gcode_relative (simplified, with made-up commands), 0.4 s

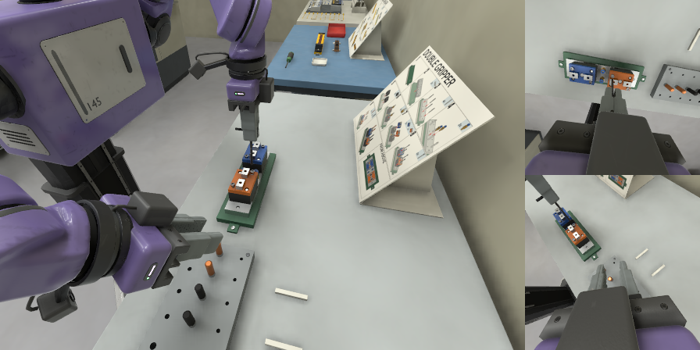R 450 -249 187, 33 62 -71, 88 -47 -1, 26. L 438 5 187, 2 0 -100, 4 -100 0, 4. Base. Camera 580 -408 471, -20 71 -68, 96 27 0

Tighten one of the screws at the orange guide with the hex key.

T2 G91 G1 X0.2 Y0.4 Z-5.9 A-0.1 B-0.2 C42.8 S0.0
